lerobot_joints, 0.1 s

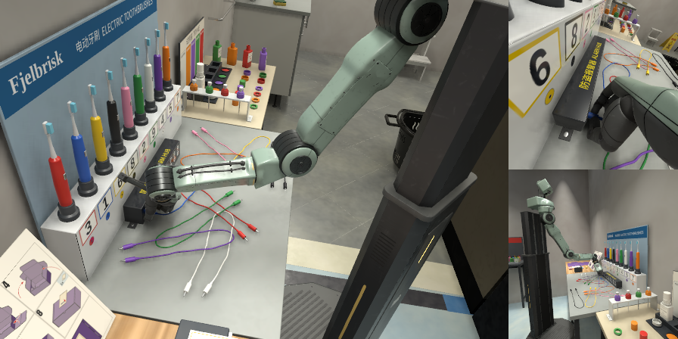R joints -63 23 62 -33 -89 129, 446 445 21, 19 27 -94, 54 -83 -13, 0, tips 19 44 128, 25 68 131, 8 54 76, -14 51 68. Torso joints 754. Base. Camera -314 815 844, 55 -58 -60, -66 -75 11
{"j1.pos": -63.1, "j2.pos": 23.3, "j3.pos": 62.5, "j4.pos": -33.4, "j5.pos": -88.6, "j6.pos": 129.1, "grip.pos": 0, "thumb_x.pos": 18.6, "thumb_y.pos": 44.0, "thumb_z.pos": 128.2, "index_x.pos": 24.6, "index_y.pos": 67.6, "index_z.pos": 131.3, "middle_x.pos": 8.0, "middle_y.pos": 54.0, "middle_z.pos": 76.2, "ring_x.pos": -14.0, "ring_y.pos": 51.4, "ring_z.pos": 67.7, "t1.pos": 754.2, "forward.pos": 0.0, "left.pos": 0.0, "turn_left.pos": 0.0}

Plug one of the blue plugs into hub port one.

{"j1.pos": -62.9, "j2.pos": 23.8, "j3.pos": 61.9, "j4.pos": -33.4, "j5.pos": -88.4, "j6.pos": 129.3, "grip.pos": 0, "thumb_x.pos": 26.8, "thumb_y.pos": 69.9, "thumb_z.pos": 111.7, "index_x.pos": 30.6, "index_y.pos": 41.5, "index_z.pos": 111.1, "middle_x.pos": 7.9, "middle_y.pos": 54.1, "middle_z.pos": 76.1, "ring_x.pos": -14.1, "ring_y.pos": 51.4, "ring_z.pos": 67.6, "t1.pos": 754.2, "forward.pos": -0.1, "left.pos": 0.0, "turn_left.pos": 0.0}
